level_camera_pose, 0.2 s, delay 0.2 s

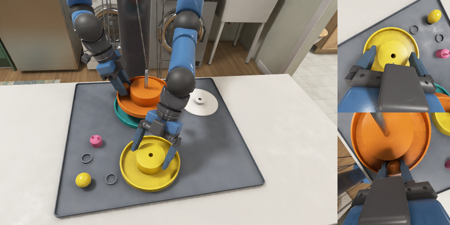R -107 489 553, 41 91 -7, -17 0 -99, 36. L -1 515 304, -29 82 -49, -87 0 50, 94. Base. Camera 567, 7 73 67, 100 -10 0
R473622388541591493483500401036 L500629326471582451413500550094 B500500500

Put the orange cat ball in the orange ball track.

R473622388541591493483500401047 L500632326471582450413500550094
